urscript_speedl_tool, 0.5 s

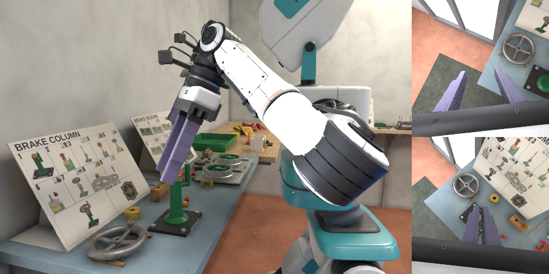R -91 86 779, -45 88 -16, -33 0 94, 7. L -77 159 518, -41 91 -11, -28 0 96, 60. Camera 1219, 0 18 98, 100 1 0

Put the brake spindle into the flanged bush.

speedl(in_tool([-0.067, 0.000, 0.122, 0.00, 0.00, 0.00]), a=5) # right
rq_move(255) # right
speedl(in_tool([0.000, 0.000, 0.000, 0.00, 0.00, 0.00]), a=5) # left
rq_move(136) # left
